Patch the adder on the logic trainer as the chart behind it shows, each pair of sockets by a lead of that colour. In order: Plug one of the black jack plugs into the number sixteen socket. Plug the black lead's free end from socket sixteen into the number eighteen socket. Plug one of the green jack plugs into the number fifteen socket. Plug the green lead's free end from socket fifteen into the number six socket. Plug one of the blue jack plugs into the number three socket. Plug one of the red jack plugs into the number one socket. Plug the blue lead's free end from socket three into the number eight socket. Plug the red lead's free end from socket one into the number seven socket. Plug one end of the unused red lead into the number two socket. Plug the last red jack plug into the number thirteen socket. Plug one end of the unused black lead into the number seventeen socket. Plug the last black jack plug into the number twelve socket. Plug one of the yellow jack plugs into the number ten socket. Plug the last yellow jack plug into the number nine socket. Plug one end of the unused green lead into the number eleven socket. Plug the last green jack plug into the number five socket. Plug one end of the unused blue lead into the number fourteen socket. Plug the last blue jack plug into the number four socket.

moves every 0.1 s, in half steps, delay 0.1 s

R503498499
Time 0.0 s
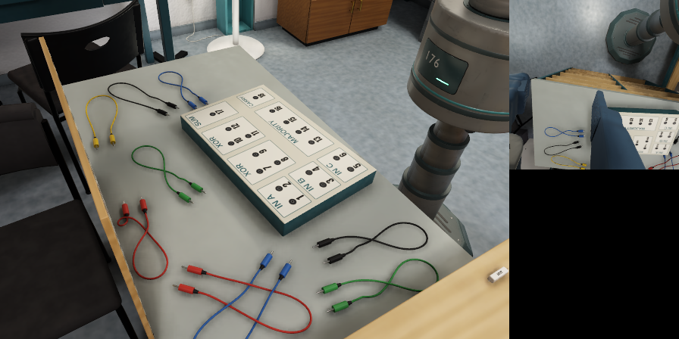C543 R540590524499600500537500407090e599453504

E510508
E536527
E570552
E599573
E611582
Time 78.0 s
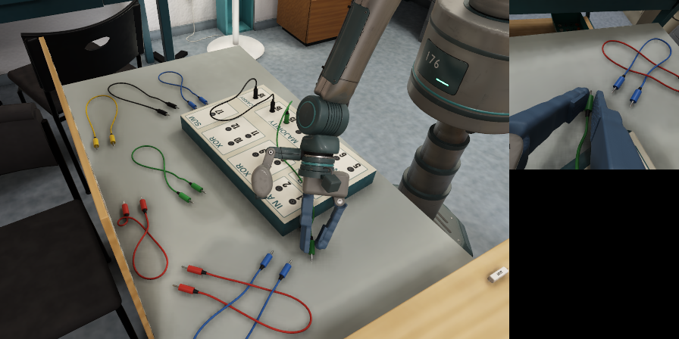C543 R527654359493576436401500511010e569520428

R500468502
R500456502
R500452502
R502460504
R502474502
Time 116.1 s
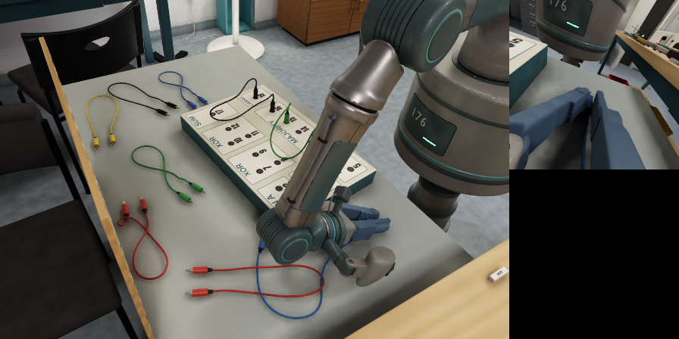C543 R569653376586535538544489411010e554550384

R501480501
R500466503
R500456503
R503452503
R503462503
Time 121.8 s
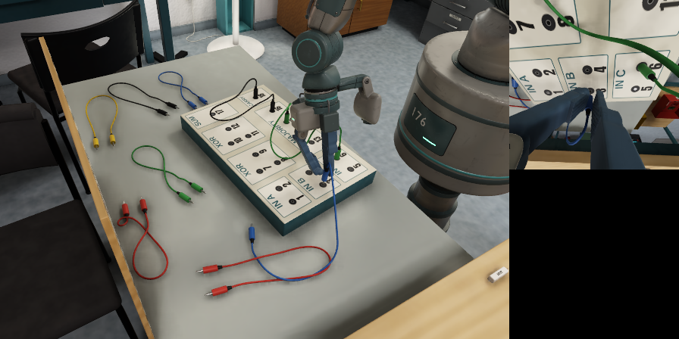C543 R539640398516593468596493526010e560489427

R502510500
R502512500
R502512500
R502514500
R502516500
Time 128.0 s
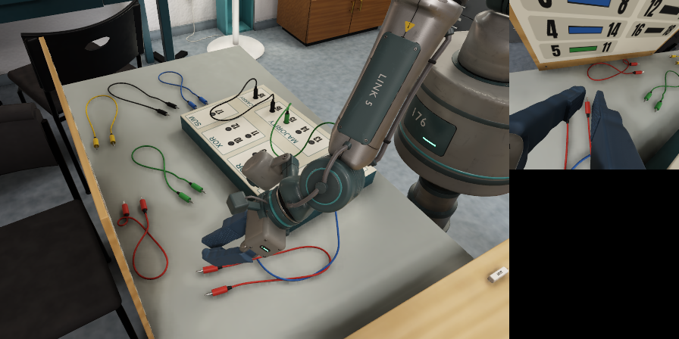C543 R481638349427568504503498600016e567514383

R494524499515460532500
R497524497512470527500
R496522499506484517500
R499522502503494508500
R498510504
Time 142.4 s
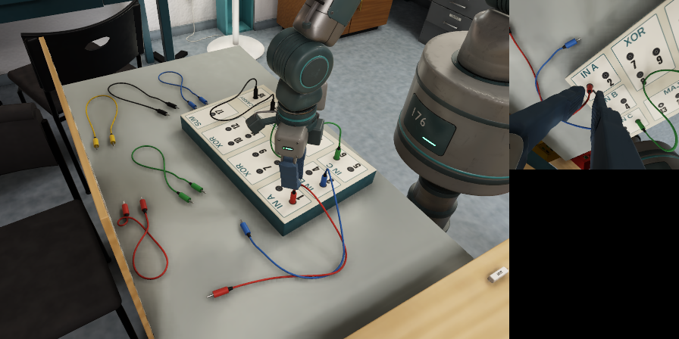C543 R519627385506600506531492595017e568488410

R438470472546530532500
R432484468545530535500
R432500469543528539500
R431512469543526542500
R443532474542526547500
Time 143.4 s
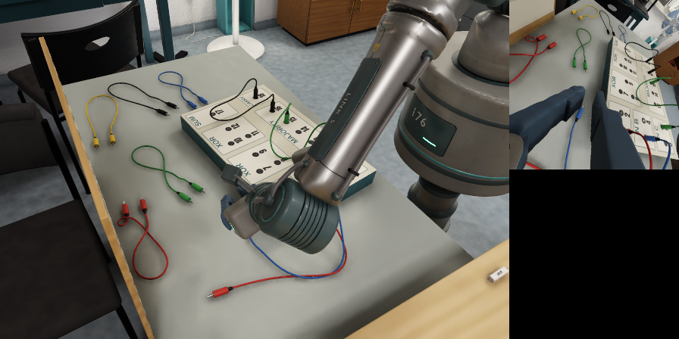C543 R494633373470563572582478554017e565529378

R508558509
R507536507
R506516503
hold
hold
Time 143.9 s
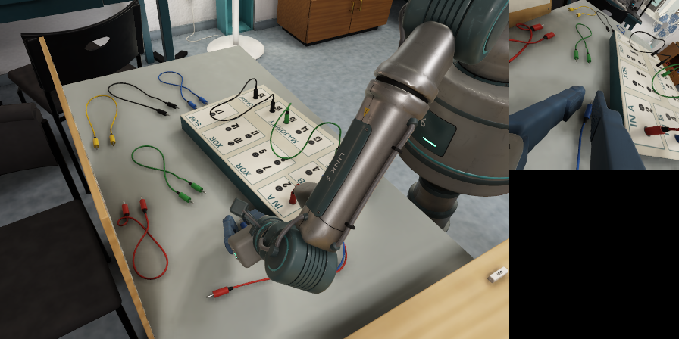C543 R495647374467557575583480552017e564542374

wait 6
R501498504
hold
hold
hold
R504502504501502501500
R508508506501506501500
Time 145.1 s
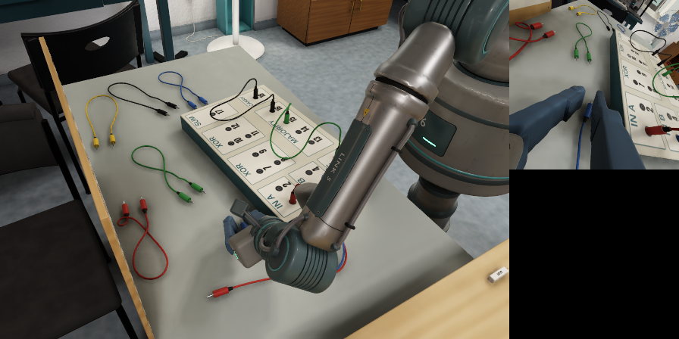C543 R495647374467558575583480552017e564542375

R512518508501510501500
R513520507503512503500
R511524509503512503500
R507524507503510503500
R506518505503508503500
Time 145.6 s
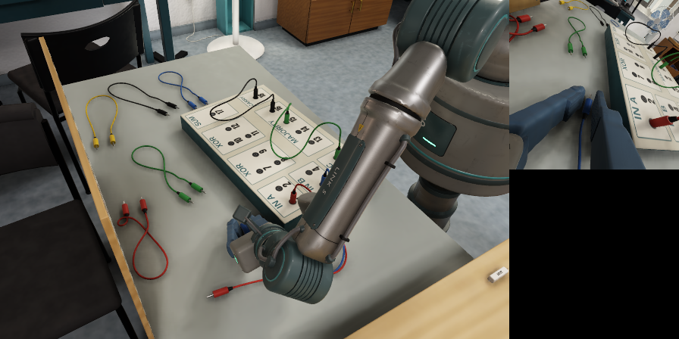C543 R497652375472556578587481545017e564549374

R504510504
R504504504500502500500
R503504505498502499483
hold
hold
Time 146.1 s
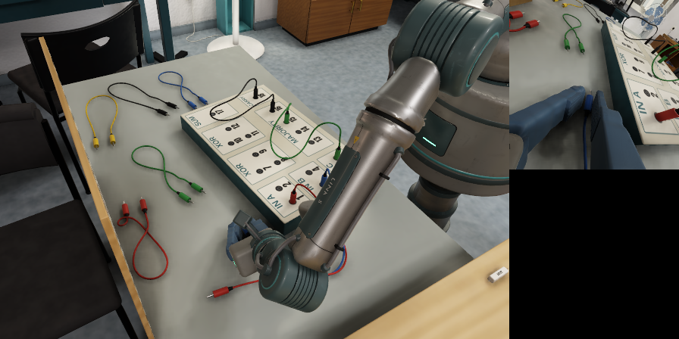C543 R498654376474554580590482541017e563554374

hold
hold
hold
hold
R502500504
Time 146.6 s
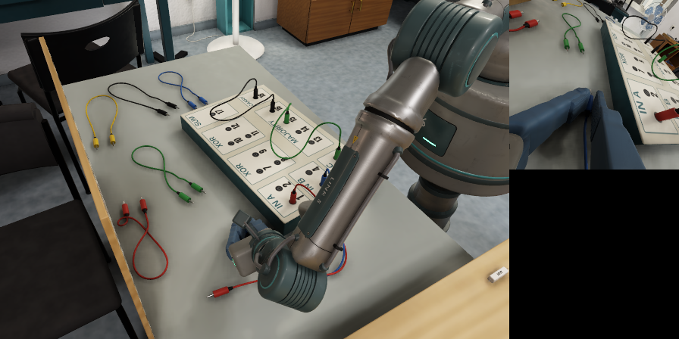C543 R498654376475554580590482540009e563554374

R502492504
R502480504
R505470504
R502462504
R502466501
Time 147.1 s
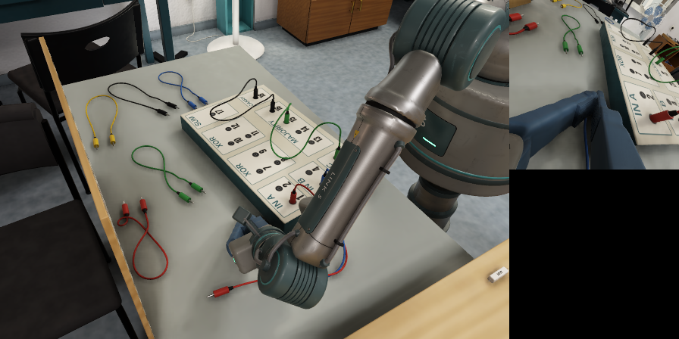C543 R498651376475555580590482540000e563551374

hold
hold
R496500502502484501517
R493500502502470501500
R493500502501468501500
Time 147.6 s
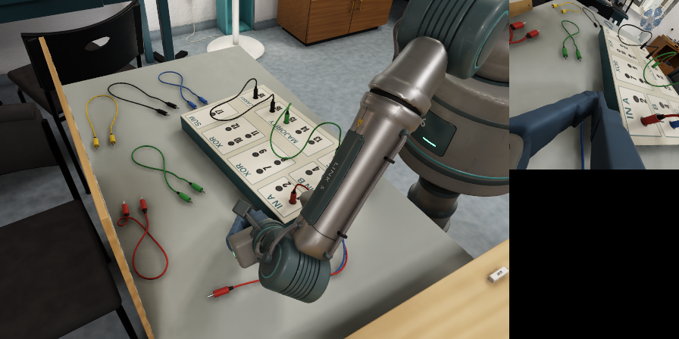C543 R497647376473554579588482543000e564546374

R494500500501476501500
hold
hold
R500496503498500501500
hold
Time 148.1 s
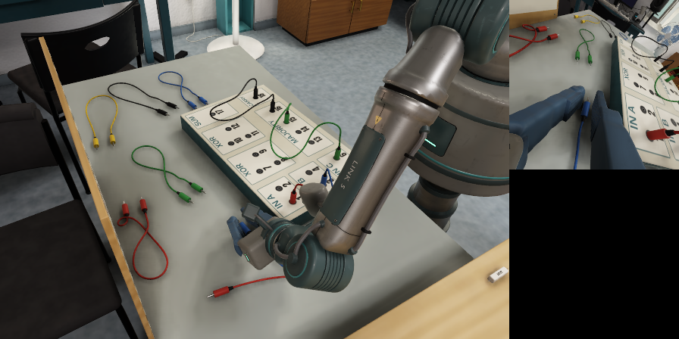C543 R496648376459553574580482558017e566541373

hold
hold
R502506503501500502500
R504514505
R505524506502498503500
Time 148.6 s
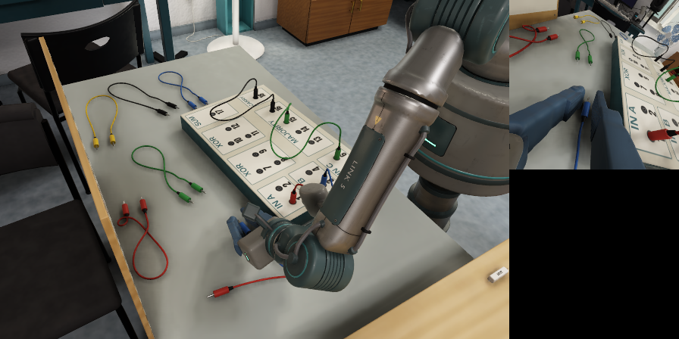C543 R496649376458553574580482558017e566541373

R504526505502498503500
R504524505502500503500
R502514503
R504506505
hold
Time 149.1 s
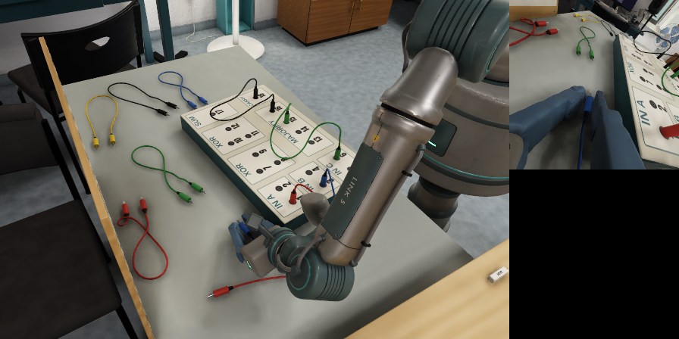C543 R497654376457550575580484557016e566547372

hold
R504506505502500499483
hold
hold
hold
hold
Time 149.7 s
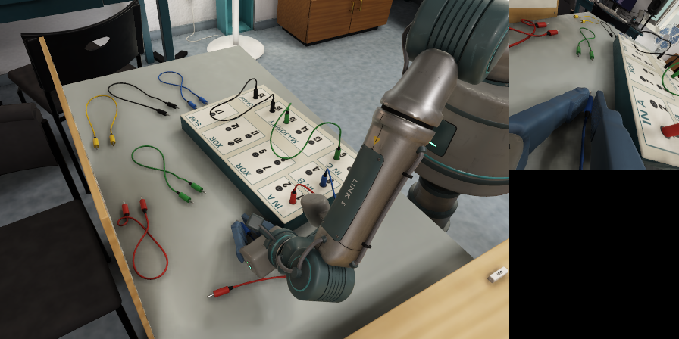C543 R496654376456549575580484557010e566548372

hold
R504502505
R505498506
R505488506
R504474505
R500460503
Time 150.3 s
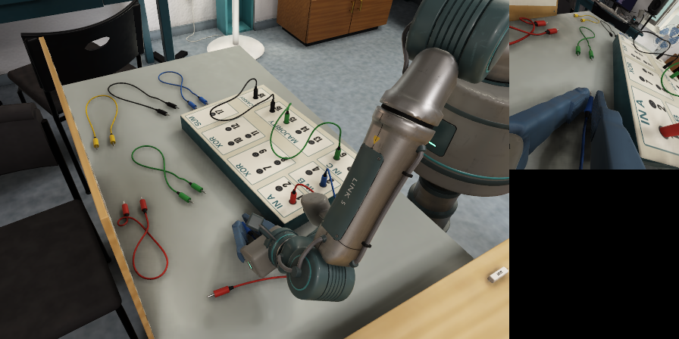C543 R497653376457550575580483557010e566547372

R501452502
R500454503
R501466502
R501482502500500500500
hold
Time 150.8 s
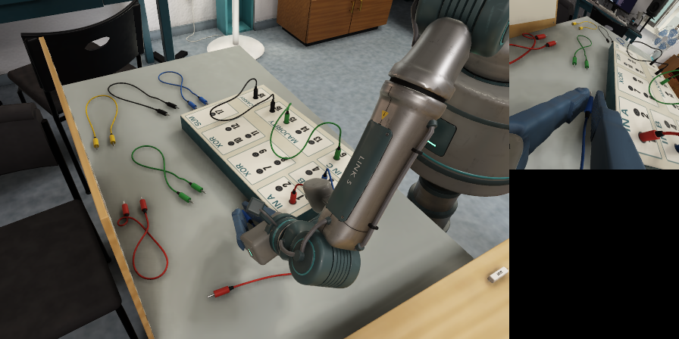C543 R497644376457550575580483558009e567538373

R502496503
hold
hold
hold
R500482503
R500464503
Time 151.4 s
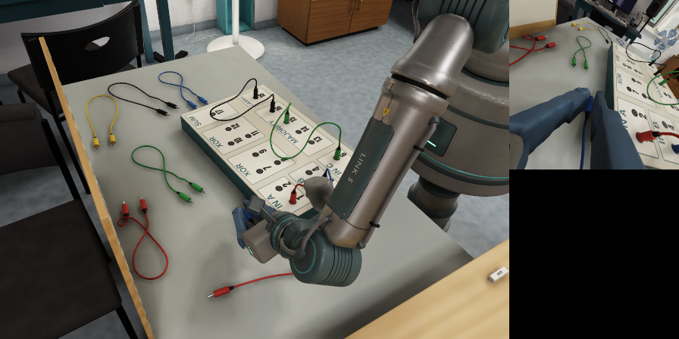C543 R497643376457550575580483558009e567538373

R501436504496500498500
R505420506492500493500
R507418512478502481500
R512434519464504467500
R515454529453502458500
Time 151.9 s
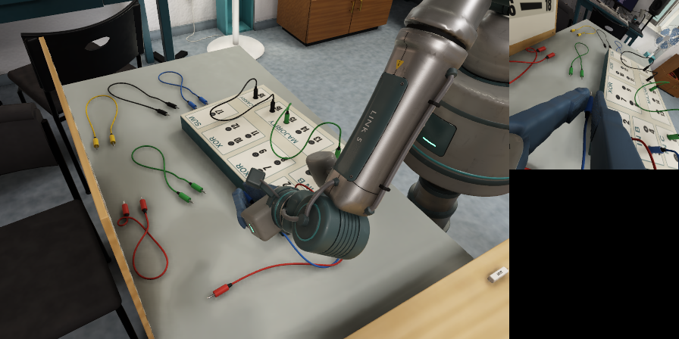C543 R497629377459557571579483559009e568521378

R519472539450500456500
R525484553451500455500
R529490563452498457500
R533494573453496456500
R537498580453494456500
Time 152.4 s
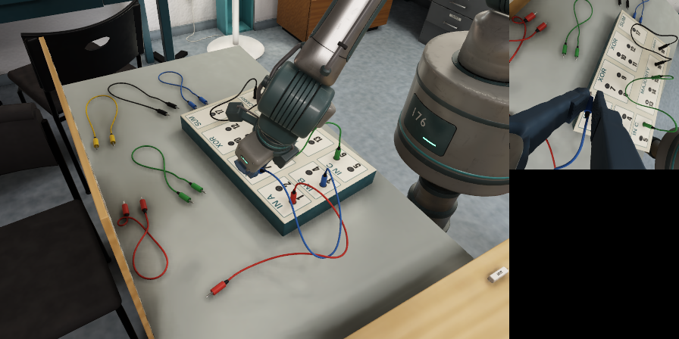C543 R502622387486590541572481567009e567496400

R537504584454492458500
R535512583455492460500
R534524574454492458500
R531532563454494457500
R525538544455494459500
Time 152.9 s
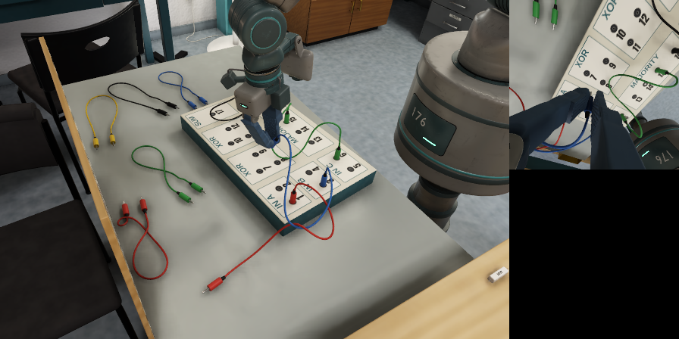C543 R510624407518598503561487578009e560490424

R519540528459496464500
R515544516471498475500
R511548512482500486500
R510540507
R506526505
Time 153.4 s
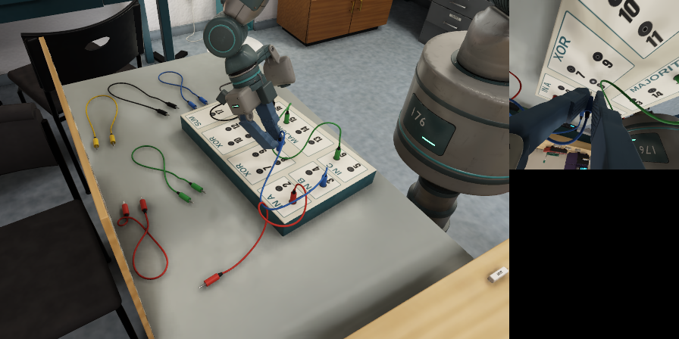C543 R514636414543587475556495582009e546505437

R504512502
hold
R502498499500500500500
hold
hold
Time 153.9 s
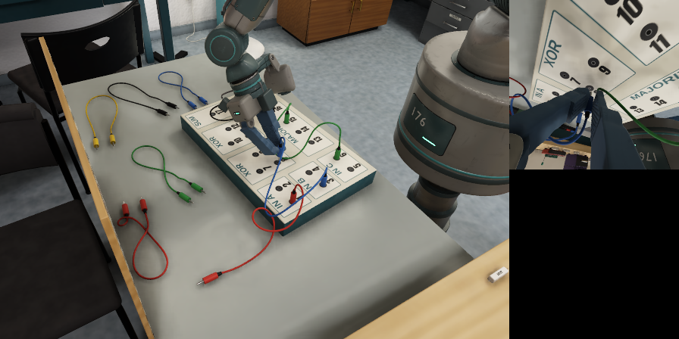C543 R515640415543586475556496582009e545508438

hold
hold
hold
hold
R503498498
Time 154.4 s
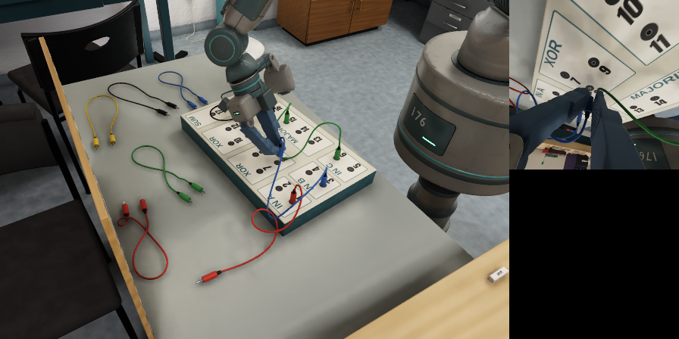C543 R515640415543586474557496582009e545508438

hold
hold
hold
hold
hold
